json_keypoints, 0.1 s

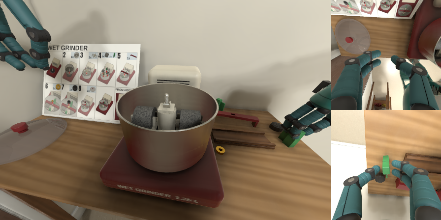R 413 -395 58, 14 0 -99, 1 100 0, 25, tips 0 -22 146, 12 21 147, -12 21 147. L 438 243 243, 1 0 -100, -21 -98 0, 22, tips 0 20 146, 12 -19 147, -12 -19 146. Base. Head -2 32. Camera 197 -4 275, 85 -4 -53, -4 -100 0
{"right": {"points": [396.5, -394.8, 177.3, 412.7, -417.9, 58.5, 413.0, -372.6, 58.4], "thumb": [0.0, -21.6, 145.6], "index": [11.5, 20.8, 146.6], "middle": [-11.5, 20.9, 146.6]}, "left": {"points": [436.8, 242.9, 363.4, 433.5, 222.9, 243.3, 442.2, 263.7, 243.5], "thumb": [0.0, 20.0, 145.9], "index": [11.5, -18.9, 146.6], "middle": [-11.5, -18.8, 146.5]}, "base": [0.0, 0.0, 0.000], "head": [-0.042, 0.559]}

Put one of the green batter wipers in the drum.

{"right": {"points": [395.5, -394.9, 173.5, 411.9, -413.7, 54.7, 412.1, -377.1, 54.5], "thumb": [0.0, -16.6, 145.6], "index": [11.5, 15.9, 146.6], "middle": [-11.5, 15.9, 146.6]}, "left": {"points": [436.6, 242.9, 363.8, 433.4, 222.9, 243.7, 442.1, 263.7, 243.9], "thumb": [0.0, 20.8, 145.5], "index": [11.5, -18.7, 146.9], "middle": [-11.5, -18.6, 146.8]}, "base": [-0.1, 0.1, 0.000]}
